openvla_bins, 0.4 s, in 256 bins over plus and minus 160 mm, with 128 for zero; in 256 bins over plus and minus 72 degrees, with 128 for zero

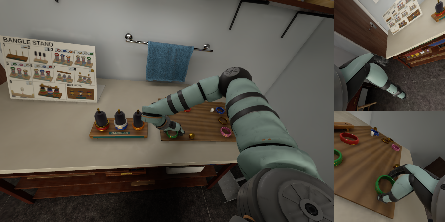R 26 105 643, -9 53 85, 99 12 3, 54, tips 12 8 104, 18 73 105, 4 77 105. L -480 208 -10, -14 74 66, 58 60 -55, 81, tips 13 10 103, 18 -89 104, 3 -90 105. Base. Head -37 31. Camera 520, 14 -74 -66

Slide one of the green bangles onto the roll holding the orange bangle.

129 121 123 128 128 128 116 128 129 128 128 127 127 128 128 128 128 128 128 128 128 128 255 128 128 128 128 128 128 128 128 128 128 128 128 128 128
